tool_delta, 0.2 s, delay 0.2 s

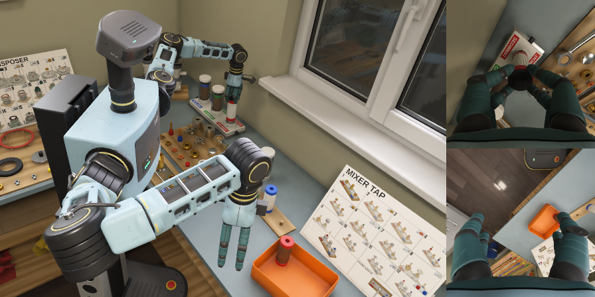R 78 659 511, 0 100 0, 17 0 98, 112, tips 19 -66 131, 19 66 131, -19 66 131, -19 -66 131. L 115 887 1465, 0 100 0, -32 0 -95, 17, tips 19 17 129, 19 -17 130, -19 -18 130, -19 18 130. Base. Camera 1061, 5 63 78, 100 -8 0

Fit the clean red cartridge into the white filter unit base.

L500500521500500500485t499483493i501528485m502531483r502470484 B500500500
